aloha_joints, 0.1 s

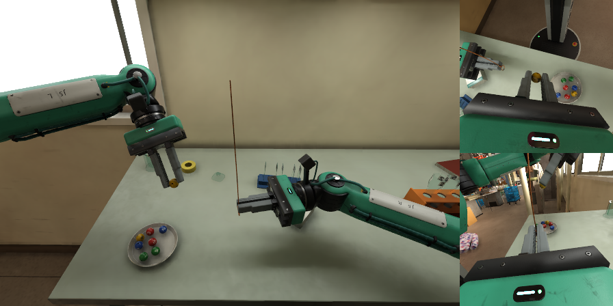R joints 62 50 -74 115 -25 39 -86, 472 -25 129, -18 98 -4, 98 18 4, 4. L joints 105 41 -95 98 -36 92 -114, 479 123 199, -56 -36 -74, -21 93 -30, 19. Torso joints 512. Base. Head 1 35. Camera 144 1 500, 82 1 -57, 1 -100 0
[1.832, 0.717, -1.658, 1.716, -0.634, 1.611, -1.996, 0.17, 1.087, 0.877, -1.284, 2.001, -0.430, 0.679, -1.495, 0.04, 0.512, 0.000, 0.000, 0.000, 0.010, 0.605]

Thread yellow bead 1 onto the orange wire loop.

[1.834, 0.687, -1.654, 1.629, -0.490, 1.655, -1.930, 0.14, 1.086, 0.877, -1.283, 2.001, -0.430, 0.679, -1.495, 0.00, 0.512, 0.000, 0.000, 0.000, 0.012, 0.606]
